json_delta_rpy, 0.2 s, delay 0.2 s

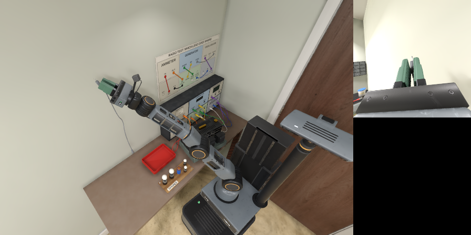R 489 -449 671, 64 -51 58, -67 -74 9, 10. Base. Camera 615 190 1039, -45 -58 -68, -80 60 1

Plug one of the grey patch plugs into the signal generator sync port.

{"arm": {"grip": 0.00}}
